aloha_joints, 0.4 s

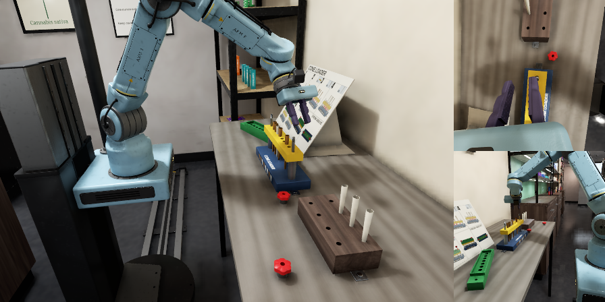R joints 41 28 37 103 -81 66 -93, 556 -225 199, 15 -55 -82, -97 -25 -1, 25. Torso joints 510. Base. Camera 295 -897 428, 10 91 -40, 99 -12 -4
[0.715, 0.497, 0.640, 1.801, -1.405, 1.148, -1.630, 0.35, 0.510, 0.000, 0.000, 0.000]

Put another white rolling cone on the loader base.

[0.819, 0.594, 0.590, 1.648, -1.402, 1.082, -1.795, 0.35, 0.509, 0.000, 0.000, 0.000]
